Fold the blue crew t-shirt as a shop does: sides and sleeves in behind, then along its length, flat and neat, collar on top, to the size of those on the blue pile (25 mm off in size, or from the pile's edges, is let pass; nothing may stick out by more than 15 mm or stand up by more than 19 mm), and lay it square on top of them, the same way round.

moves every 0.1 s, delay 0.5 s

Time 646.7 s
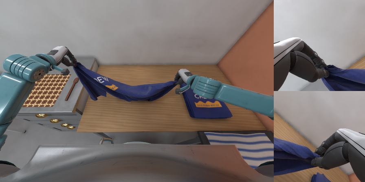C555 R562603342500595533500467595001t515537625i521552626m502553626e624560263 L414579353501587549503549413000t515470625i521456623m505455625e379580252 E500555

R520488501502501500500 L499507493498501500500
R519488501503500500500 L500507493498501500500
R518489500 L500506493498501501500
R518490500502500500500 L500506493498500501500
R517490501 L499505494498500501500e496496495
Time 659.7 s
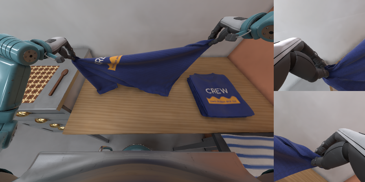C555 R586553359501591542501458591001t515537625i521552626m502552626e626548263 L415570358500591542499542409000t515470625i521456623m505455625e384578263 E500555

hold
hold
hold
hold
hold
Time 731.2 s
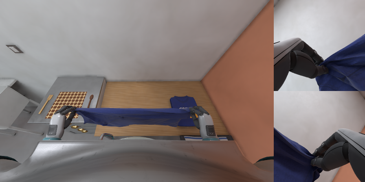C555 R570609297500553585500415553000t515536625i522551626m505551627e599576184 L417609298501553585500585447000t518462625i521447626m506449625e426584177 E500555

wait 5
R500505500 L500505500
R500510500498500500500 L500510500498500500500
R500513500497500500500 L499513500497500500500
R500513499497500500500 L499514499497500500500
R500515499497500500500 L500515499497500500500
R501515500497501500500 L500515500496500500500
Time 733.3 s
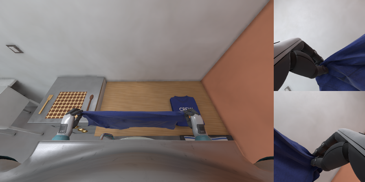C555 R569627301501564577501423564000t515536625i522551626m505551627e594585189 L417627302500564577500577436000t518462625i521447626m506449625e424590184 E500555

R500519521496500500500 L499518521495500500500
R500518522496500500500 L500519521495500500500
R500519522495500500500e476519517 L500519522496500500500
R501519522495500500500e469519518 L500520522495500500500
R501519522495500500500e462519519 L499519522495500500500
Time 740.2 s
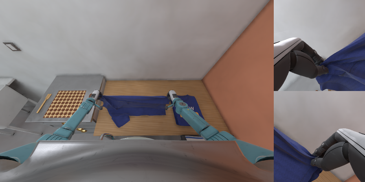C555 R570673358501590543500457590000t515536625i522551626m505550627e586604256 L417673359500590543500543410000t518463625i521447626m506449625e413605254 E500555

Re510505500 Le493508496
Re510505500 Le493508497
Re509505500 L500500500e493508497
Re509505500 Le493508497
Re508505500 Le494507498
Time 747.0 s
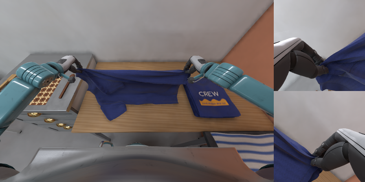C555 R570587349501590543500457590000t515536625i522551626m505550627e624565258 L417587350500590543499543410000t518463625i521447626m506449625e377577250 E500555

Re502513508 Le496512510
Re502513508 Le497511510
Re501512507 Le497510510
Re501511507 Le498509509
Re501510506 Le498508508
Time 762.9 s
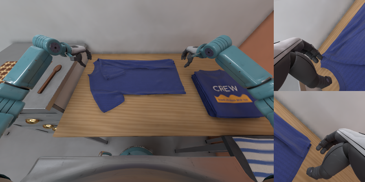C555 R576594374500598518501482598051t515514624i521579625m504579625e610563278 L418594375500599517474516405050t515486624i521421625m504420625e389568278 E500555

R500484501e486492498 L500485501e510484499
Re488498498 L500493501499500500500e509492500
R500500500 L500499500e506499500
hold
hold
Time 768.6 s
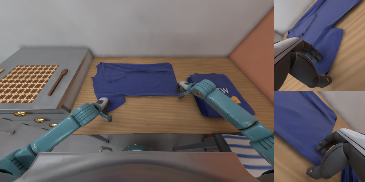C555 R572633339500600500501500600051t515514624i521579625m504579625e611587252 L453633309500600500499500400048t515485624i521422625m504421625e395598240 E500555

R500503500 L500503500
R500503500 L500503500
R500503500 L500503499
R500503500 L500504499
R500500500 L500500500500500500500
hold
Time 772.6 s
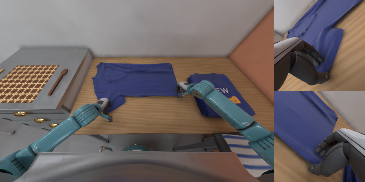C555 R572635339499600501501499600030t515524624i521569626m504569625e611587252 L453635309500600501500501400027t515475624i521432625m504433625e395598239 E500555

Rt500504500i500493499m500495500 Lt500496500i500505500m500505500
Rt500504500i500493499m500495500 Lt499496500i500505500m500505500
Rt500505500m500495500 Lt499496500i500506500m500505500
Rt500505500i500495500m500496500 Lt500495500i500506500m500505500
Rt500505500i500495500m500496500 Lt500495500i500506500m500505500
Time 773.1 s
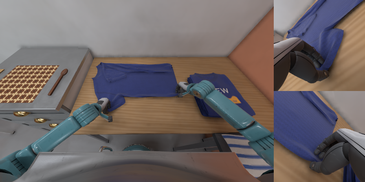C555 R572635339499600501501499600017t515529624i521562626m504562625e611587252 L453635309501600501500501400015t516469624i521438625m504439625e395598239 E500555

R500504499t500505500i500495500m500496501 Lt500495500i500507499m500505500
Rt500506500i500494499m500495500 L500503498t500494499i500508498m500506499
Rt500507499i500494498m500494499 Lt500493499m500506499
Rt501511496i499492497m500496498 L500503499t501488496i499508497m500504498
Rt502526490i498484493m501492496 Lt502473490i498517493m501508496
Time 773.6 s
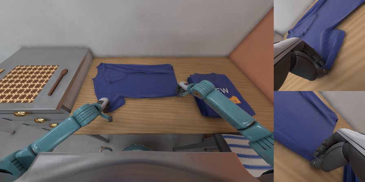C555 R572635339499600501501499600004t515536625i521554626m504555625e611587252 L453634309501600501500501400003t515463625i521445626m504445626e395598239 E500555

Rt504537482i497476488m501489494 Lt504461481i497525487m501512493
Rt505540479i498473486m501488493 Lt506459478i498528485m501513492
R501503499
Rt506539479 L500503500m502512493
R500504499i497474486
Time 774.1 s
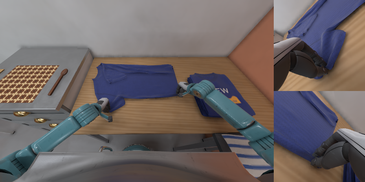C555 R572635339499600500501500600000t515537625i521551626m504550625e611587252 L453634309500600501499501400000t515463625i521448626m504449626e395598240 E500555

hold
hold
hold
hold
hold
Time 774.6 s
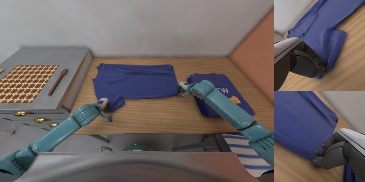C555 R572635339499600500501500600000t515538625i521550625m507549625e611587252 L453635309500600501500501400000t515461625i522449626m506450625e395598240 E500555

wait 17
R500502500 L500499502
R500500500 L500496504
R500499501 L500494506
R500498501 L500492507
R500497501 L500491507
R500496502 L500491507
R500495502 L500491507
R500495502500500499500 L500491508
R500495501 L500490508499500500500
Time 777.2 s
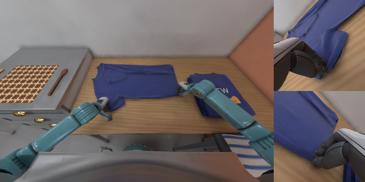C555 R572634339499600500501500600000t515538625i522550625m507549625e611587252 L453633310500600500499500400000t515461625i522449626m506450625e395598242 E500555

R500495501 L499489509
R501494502 L499489509
R501494503 L500489510
R500495503 L500489511500500501500
R500495503 L500488513
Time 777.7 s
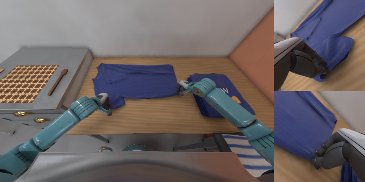C555 R572632340500600500501500600000t515538625i522550625m507549625e611586253 L453628314500600500499500400000t515461625i522449626m506450625e396598246 E500555

R500494504 L500487514501500500500
R500494505 L499487515503500500500
R500495506 L500487517504500500500
R500495506 L500486519504500500500
R501494506 L500486519504500500500
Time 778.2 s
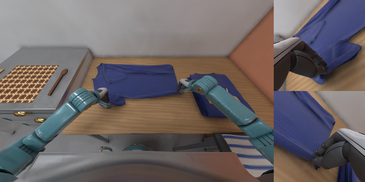C555 R572629341500600500501500600000t515538625i522550625m507549625e611586255 L453622320500600500499500400000t515461625i522449626m506450625e398597253 E500555

R501494507 L500486520504500500500
R501494507 L500485521504500500500
R500494507 L500485521504500500500
R500494507 L500485521505500500500
R500494508 L499485522505500500500
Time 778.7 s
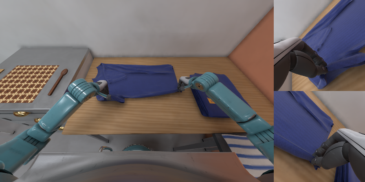C555 R572626344500600500501500600000t515538625i522550625m507549625e610585258 L452614329500600505499505400000t515461625i522449626m506450625e400596259 E500555

R500494508 L499485522505500500500
R500494508 L500485522504500500500
R501494507 L500486522504500500500e503492514
R501495507 L500487522505500500500e502492513
R500495508 L500490522505500500500
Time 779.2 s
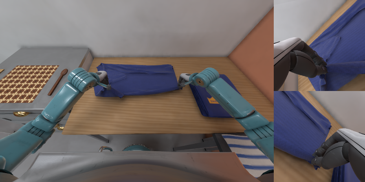C555 R572623348500600500501500600000t515538625i522550625m507549625e609584261 L452607340500599513499513401000t515461625i522449626m506450625e403593267 E500555

R500496508 L500493523505500500500
R500498508 L501497523504500500500
R500500507 L501500522503500499500
R500501507 L501505522503500499500
R500502508 L501508523503500500500
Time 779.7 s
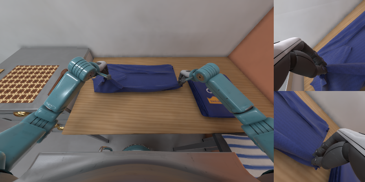C555 R573620352500600500501500600000t515538625i522550625m507549625e607583265 L452599352499598520499520402000t515461625i522449626m506450625e405590274 E500555

R500503508 L501510522
R500504507 L500511522502500500500
R500503507 L501511522503500500500
R500503507 L501511521503500500500
R500504507 L501511521503500500500
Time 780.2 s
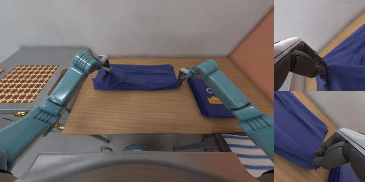C555 R573619356500600500501500600000t515538625i522550625m507549625e605583268 L453599365500597526500526403000t515461625i522449626m506450625e409588278 E500555

R500504507 L501512520503500500500
R500504506 L501512519503500500500
R500504506 L501512518
R500505505 L500512517502500500500
R499505505 L501512516
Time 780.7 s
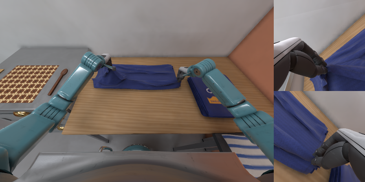C555 R573621359500600500501500600000t515538625i522550625m507549625e603583270 L453605376500596530500530405000t515461625i522449626m506450625e414588282 E500555

R500505505 L501513514
R500505504 L501513512
R500505503 L500513511
R500505503 L500513510
R500505503 L501513510
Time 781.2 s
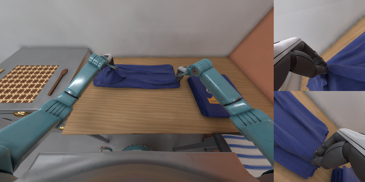C555 R573623363500600500501500600000t515538625i522550625m507549625e601584272 L454611386500594533500533406000t515461625i522449626m506450625e419587285 E500555

R500506502 L501513509
R499506502 L501511509
R499505502 L500511508
R500504502 L500510508
R500504502 L500510507
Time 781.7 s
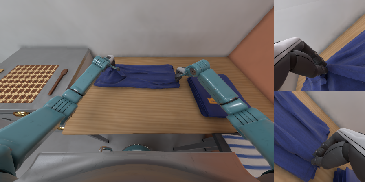C555 R573626365500600500501500600000t515538625i522550625m507549625e599584273 L454618393500594533500533406000t515461625i522449626m506450625e424585288 E500555

R500505502 L500509507
R500504502 L501509506
L501505504
R500501500 L500502501
hold
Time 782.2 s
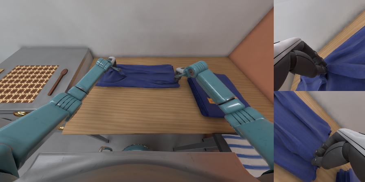C555 R572629366500600500501500600000t515538625i522550625m507549625e598585274 L455624397500594534500534406000t515461625i522449626m506450625e428583291 E500555

hold
hold
hold
hold
hold
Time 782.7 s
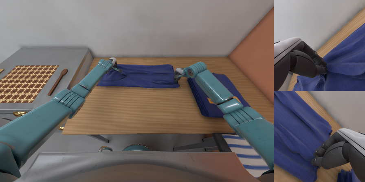C555 R572630366500600500501500600000t515538625i522550625m507549625e598585274 L455627399500594534500534406000t515461625i522449626m506450625e431582292 E500555

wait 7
R500499503 L500500501
R500497506 L500501502
R499496509 L500501503
R500497510 L500501504
R500501509 L500502504
R500505508 L500502504
R500506506 L500501503501500500500
R500506504 L500501502
R500504502
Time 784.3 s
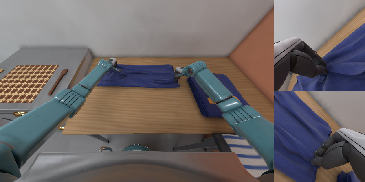C555 R572629369500600500501500600000t515538625i522550625m507549625e596584277 L455628400500594534500534406000t515461625i522449626m506450625e432580293 E500555

hold
hold
hold
hold
L500502500
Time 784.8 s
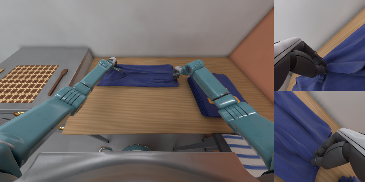C555 R572631372500600500501500600000t515538625i522550625m507549625e594584279 L455628402500594534500534406000t515461625i522449626m506450625e433579294 E500555

R500501500 L500503500
R500502500 L500503501
R500502500 L500503501
R500502500 L500504500
R500502500 L500503500
R500502500 L500503500
R500502500 L500504500
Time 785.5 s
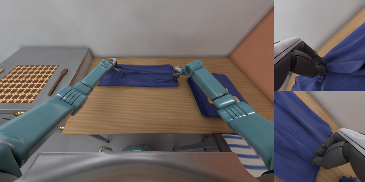C555 R572632372500600500501500600000t515538625i522550625m507549625e593584279 L455629402500594534500534406000t515461625i522449626m506450625e434579294 E500555

R500503500 L500504500
L500504500
R500502500 L500504500
R500502500 L500504500
R500503500 L500504500
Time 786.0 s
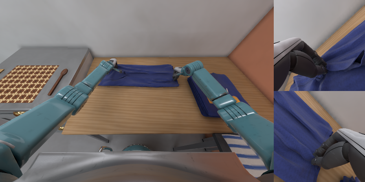C555 R572633372500600500501500600000t515539625i522550626m507549625e593584279 L455631402500594534500534406000t515461625i522449626m506450625e435579294 E500555

R501503500 L500505500
R500500500 L500500500
hold
L499501500
hold
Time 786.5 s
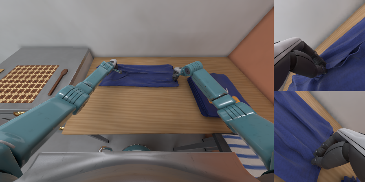C555 R572633373500600500501500600000t515539625i522550626m507549625e593584279 L455633402500594535500535406000t515461625i522449626m506450625e436578295 E500555

hold
hold
hold
hold
R501501500
L499502500
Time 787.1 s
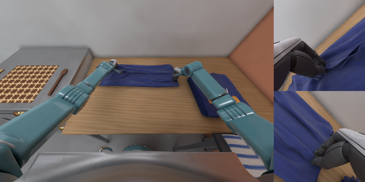C555 R572633373500600500501500600000t515539625i522550626m507549625e593584279 L455632402500594534500534406000t515461625i522449626m506450625e436578295 E500555

R500502500
hold
L500502500
hold
L500502501
R500502500
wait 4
L499503500
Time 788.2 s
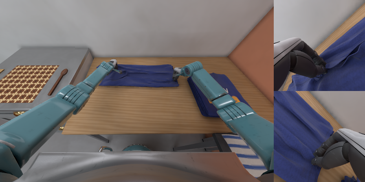C555 R572633373500600500501500600000t515539625i522550626m507549625e593584279 L455633402500594534500534406000t515461625i522449626m506450625e437578295 E500555

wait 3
R500502498 L500502497499500500500
R500502495 L500503494
R500502492 L499504493498500500500
R500501491 L499504492497500500500
R501502490 L500504490
R501502489 L500505489497500500500
R500502488 L500505488497500500500
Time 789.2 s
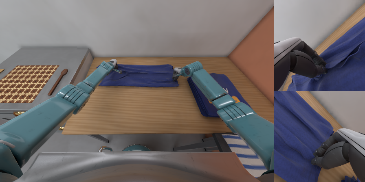C555 R572634372500600500501500600000t515539625i522550626m507549625e593585278 L455633402500594534500534406000t515461625i522449626m506450625e435579294 E500555

R500502488 L499505488497500500500
R500502487 L499506487496500500500
R500502486 L499506486496500500500
R500502486 L500506485496500500500
R500502485 L500507484496500500500
